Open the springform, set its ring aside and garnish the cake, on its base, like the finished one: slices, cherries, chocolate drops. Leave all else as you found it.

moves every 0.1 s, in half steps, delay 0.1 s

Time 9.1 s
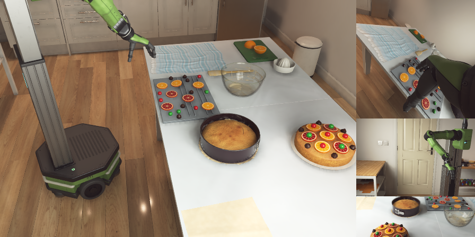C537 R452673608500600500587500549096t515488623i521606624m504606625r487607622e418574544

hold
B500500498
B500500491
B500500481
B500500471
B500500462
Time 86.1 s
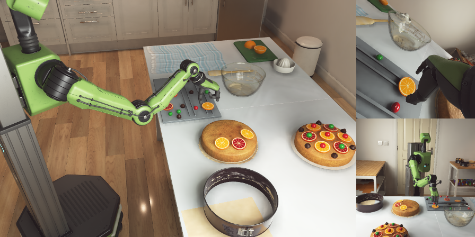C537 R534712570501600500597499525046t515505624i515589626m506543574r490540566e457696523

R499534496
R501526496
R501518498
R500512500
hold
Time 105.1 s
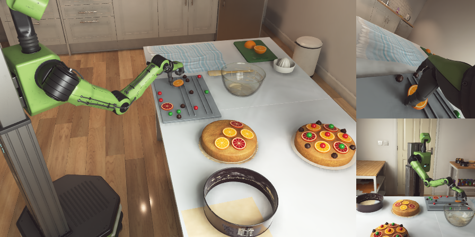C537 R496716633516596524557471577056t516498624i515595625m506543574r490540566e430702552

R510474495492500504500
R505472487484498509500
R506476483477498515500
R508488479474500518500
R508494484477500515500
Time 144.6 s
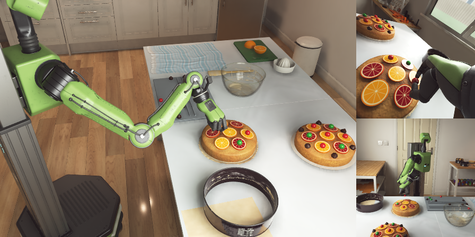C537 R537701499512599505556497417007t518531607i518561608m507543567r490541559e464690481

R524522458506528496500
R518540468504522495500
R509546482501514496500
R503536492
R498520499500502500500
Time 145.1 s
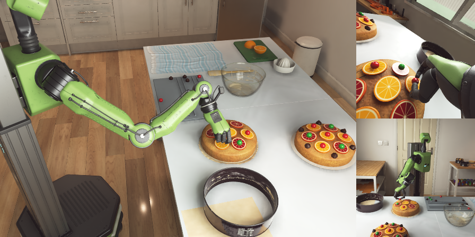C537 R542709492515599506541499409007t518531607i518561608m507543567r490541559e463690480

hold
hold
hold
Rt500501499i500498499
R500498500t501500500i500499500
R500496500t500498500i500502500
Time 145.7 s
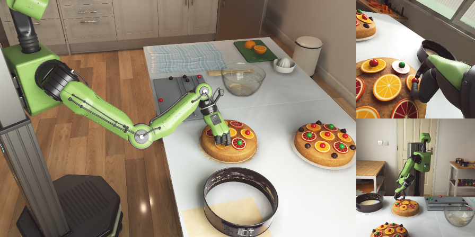C537 R541710492515599506541499409007t518531607i518561608m507543567r490541559e463690480

R500490500t500496501i500503500
R499476502500498500500t499496500i500504499
R497462503498494499500t499493500i499509499m500500502r500500502
R488460517496484501500t498492500i498512499m500500505r500499504
R477468534494476504500t499492501m500500506r500499505
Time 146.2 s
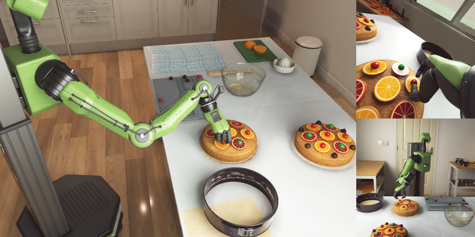C537 R541704493515599505544498410017t517524607i518569608m507543568r490541561e464689480

R470484547492468505500t499496499m500500505
R467496550490466503500i500501500r500500502
R467504550490466503500t500500499r500500502
R467504550493466502500
R466504552493466502500m500500501
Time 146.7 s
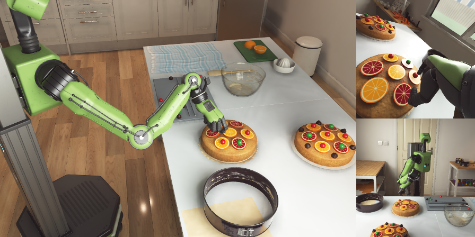C537 R533702504511599502567494426026t516518606i516576607m507543574r490540566e461694481

R463506555493464502500
R462506557494464504500
R462506558494464504500
R462504558496464505500
R461504560497466503500
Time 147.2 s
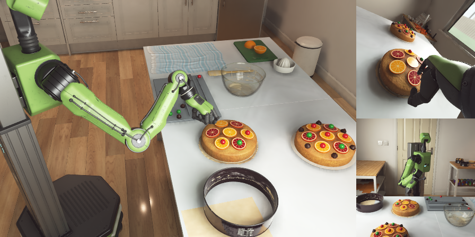C537 R523703518509600499587492452026t516518607i516575607m507543574r490540566e457700485

R460504562497466503500
R458506563496464505500
R458506563498464506500
R457506565498464506500
R457506565499464504500
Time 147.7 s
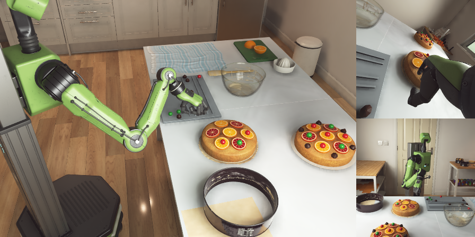C537 R512705533505600498598494482026t516518607i516575607m507543574r490540566e452707495

R456506567501464504500
R455506566500466506500
R454506568500466506500
R454506568500464506500
R454506568500464506500
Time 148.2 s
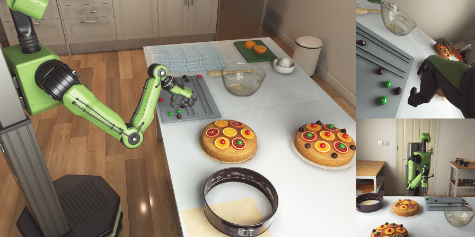C537 R501706550501600498599499514026t516518607i516575607m507543574r490540566e446712508

R454506568500464506500
R454508568500464506500
R455510565501464503500
R455512565503466499500
R455516565503466499500
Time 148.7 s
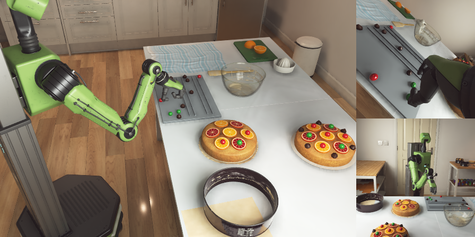C537 R489708567498600498589502545026t516518607i516575607m507543574r490540566e437715522

R455520565503464499500
R456524563503466499500
R457526559503468499500
R466520547503474499500
R475516533500482500500
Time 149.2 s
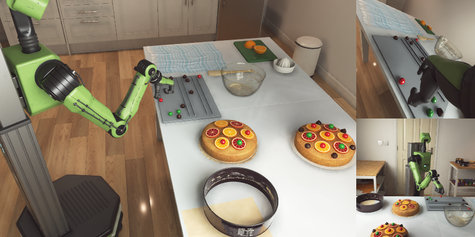C537 R478714583500600500572500570026t516518607i516575607m507543574r490540566e425718531

R488510517
R495506507500498500500
hold
hold
R500500500
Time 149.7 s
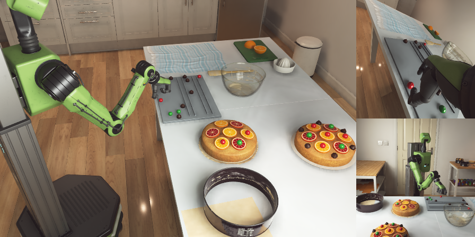C537 R476716586500600500568500574026t516518607i516575607m507543574r490540566e423718533

hold
R500502500500500500500t500504500i500496500
R498516499t501512500i501488501
R498530499
R498534499
R500528500i501495500
R500518500t500498500i500498499
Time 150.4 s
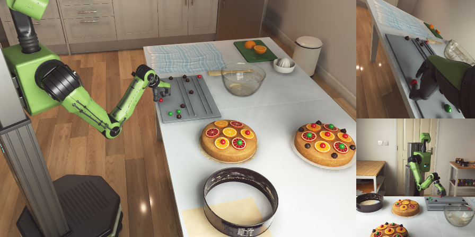C537 R476722586500600500567500574008t517530607i518563608m507543574r490540566e420720530

R500510500t500496499i501495498m500500498r500500498
Rt500502500i500499500m499500500r500500499
R500502500r500500501
Rt500501500m500500501r500500501
Rt500500499i500497499m500500499r500500499
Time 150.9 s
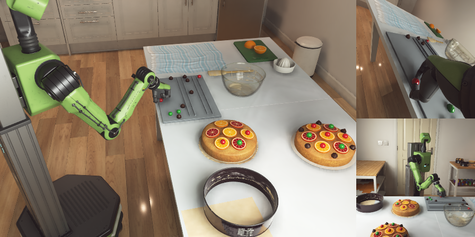C537 R476723586500600500568500574007t517530607i518562608m506543574r490540566e419721529

Ri501496498m500500497r500500497
Rt501502499i501495498r500500497
Rm500500497r500500497
Rt500502499i500496499m500500497r500500497
R500498500m500500497
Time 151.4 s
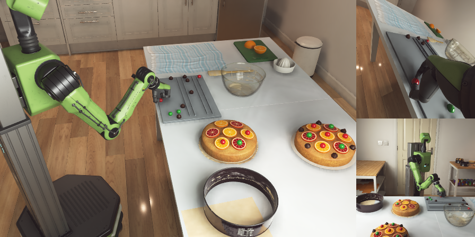C537 R476723586500600500568500574007t518530606i518560608m506543570r490540562e419721529

R500482500m500500497r500501498
R501460498
R504430495503502499500
R510412489501506498500
R530414470499514497500
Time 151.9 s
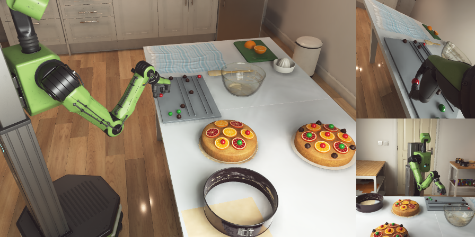C537 R477711585501600501569499572007t518530606i518560608m506543567r490541560e425716533

R548430449495524496500
R563458433495532496500
R569482427495534496500
R572496426493536495500
R572500426492536497500
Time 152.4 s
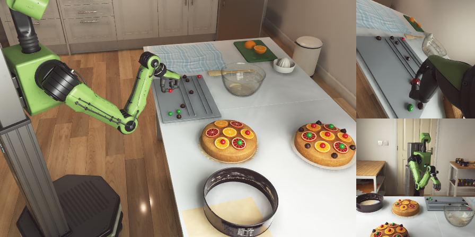C537 R492701569504600496586499552007t518530606i518560608m506543567r490541560e442710524

R572502426492536499500
R570500425494536500500
R568500429493536502500
R566500430495536502500
R567500428496536501500
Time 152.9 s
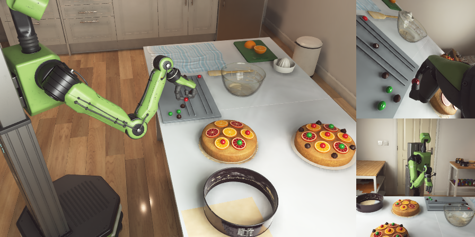C537 R510701550500599489598502521007t518530606i518560608m506543567r490541560e453704511

R567498427498536499500
R570498425499538497500
R570500425501536496500
R568500425502536494500
R569500423503536492500
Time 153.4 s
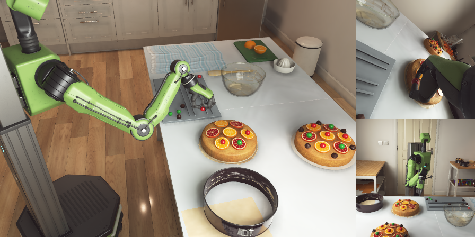C537 R528701531498599489599501488007t518530606i518560608m506543567r490541560e461697500

R569500423505536493500
R568500425506536496500
R565498428508536496500
R561502431508534495500
R552516440508530495500
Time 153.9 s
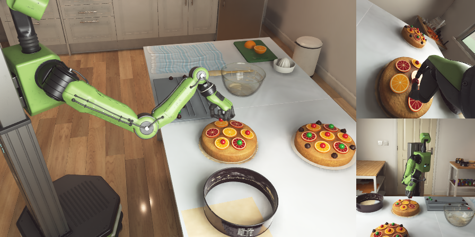C537 R545701513499600496590499457007t518530606i518560608m506543567r490541560e467688493

R540532455508524496500
R522538476504516499500
R507534492
R498520499
R498508499
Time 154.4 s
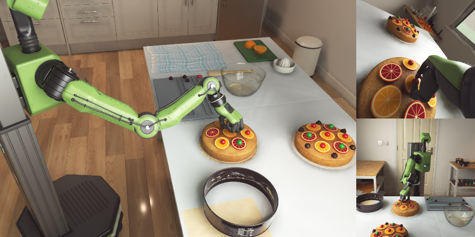C537 R551709507499600500584500446007t518530606i518560608m506543567r490541560e467687491

hold
hold
Rt499501499m500501499r500500499
R499498502t499500500i500499500m500501500
R499496502t500499500i500501500m500499500r500500501
R499490502t501498500i500502500m500499501r500500501
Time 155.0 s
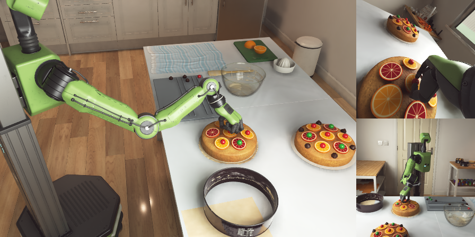C537 R551708507500600500584500446008t517529607i518560608m506544567r490541559e467687491

R499478502t500496500i499504500
R496466505498496499500t500493501i499508499m500500501r500500501
R476468525496488501500t497490500i498513499m500500504r500499503
R455480547493478502500t499493500m500500505r500499504
R437498567492472504500i499506500m500501505r500499504
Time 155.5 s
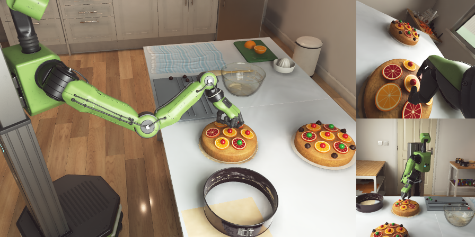C537 R546702511500600497589499454024t516519607i516573607m506543571r490540563e466688492

R431508573494470504500r500500503
R430514576495468507500
R430514576497468508500m500500501
R429514578500470506500
R429512578502470507500
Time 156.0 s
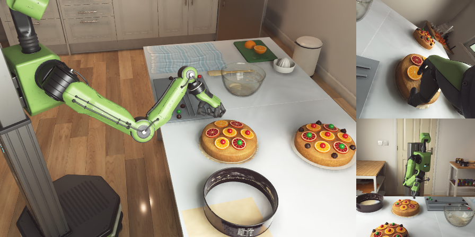C537 R528705530497600493598501480026t516518607i516575608m506544574r490540566e460698498

R427514578504470508500
R430516576505472508500
R430522575507476509500
R432524575509480510500
R433528572511484510500
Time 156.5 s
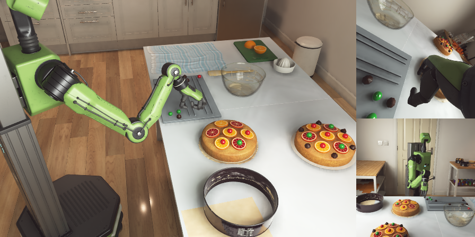C537 R509710549492600497600509503026t516518607i516575608m506544574r490540566e451707509

R440530565511488510500
R454524549509494510500
R468518535508498507500
R482512519504500506500
R493508508501502503500
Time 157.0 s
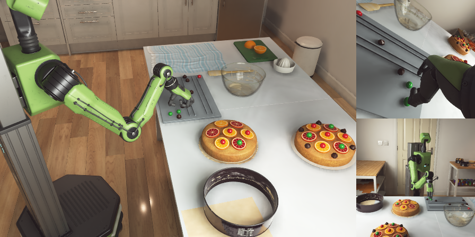C537 R498716561484599503598515510026t516518607i516575608m506544574r490540566e444712516

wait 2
R500500500500500500500
hold
R500502500t500504500i500496500
R500514500501504503500t501512499i501488500
R500528500501508504500
R498532499t501508500i501495500
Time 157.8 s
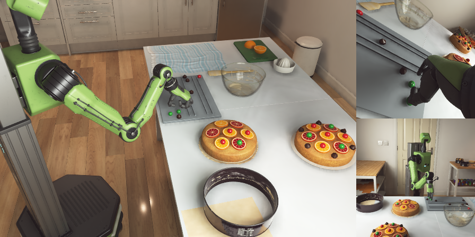C537 R498718561483598504598517507015t517525606i517568608m506544574r490540566e443713515

R498528499t500504500i500496500
R500518500t499495500i500498499
R500510500t500495499i501495498m500500497r500500498
Rt500501500i500498500m500500501r500500501
Rt501503501m500500501r500500501
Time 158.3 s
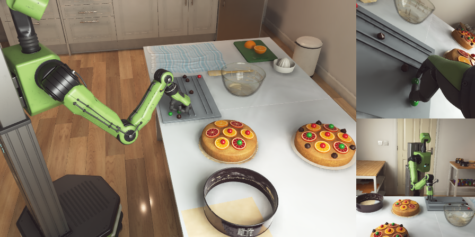C537 R498723561482598505598518506011t517527606i518561607m506543572r490540565e441714514

R500500500t501504500
Rt500501500
R500500500500500500500t500501499i501497499m500500499r500500498
Rt500501499m500500497r500500497
Rt500503499i501496499
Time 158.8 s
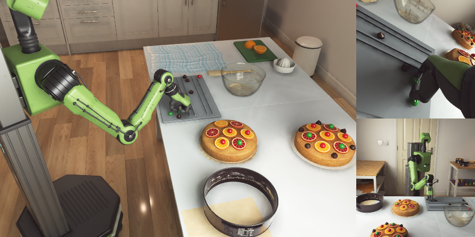C537 R498723561482598505598518506007t518530606i518561608m506543573r490540565e441714514

Rm500500497r500500497
R500498500m500500497r500500497
R499486502499494496500m500500497
R497470501499490491500i500496498m500500497r500501498
R498446499499482485500
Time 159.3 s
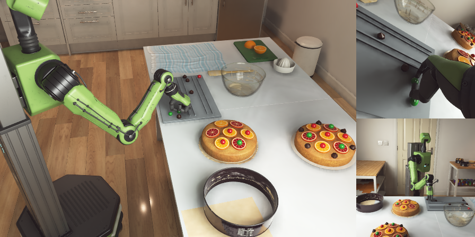C537 R498721561484599504598516509006t518531607i518561608m506543568r490540561e441714514

R501428498497478480500
R517418489494476476500
R538420478489480477500
R563444461483490483500
R584470450480502491500
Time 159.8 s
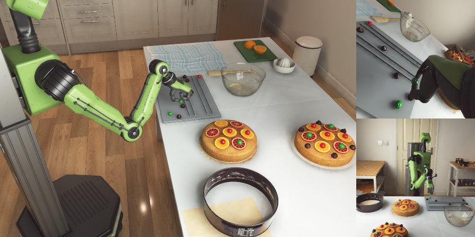C537 R504703557502600497597499526006t518531607i518561608m506543567r490541560e450708513

R595488443482510498500
R600496441483512500500
R600500441486514503500
R599500438488514504500
R599500438491514507500
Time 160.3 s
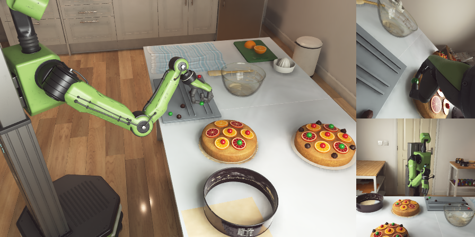C537 R529700542500598482599503517006t518531607i518561608m506543567r490541560e462695508

R599502438495516509500
R594500441501516509500
R586500446503514510500
R572502454507514511500
R559508462509512510500
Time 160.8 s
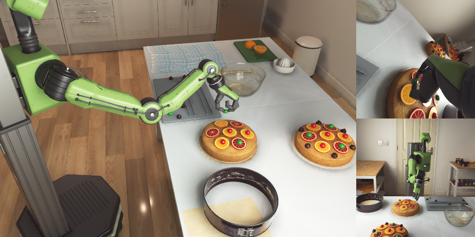C537 R552700527488597481599513504006t518531607i518561608m506543567r490541560e472675509

R542524473510512508500
R527538484509510505500
R515542495506508502500
R507536498
R502522501
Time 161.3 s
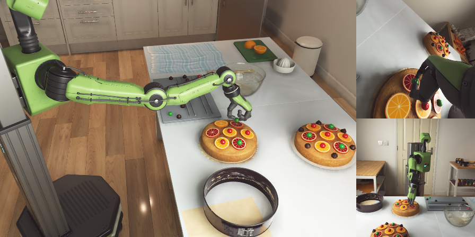C537 R560708522481598489598519496006t518531607i518561608m506543567r490541560e475666509

R499510502
hold
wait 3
R500500500t500501499i500498499
R500498500t500499500i500499500
R500496500t500498500i500502500
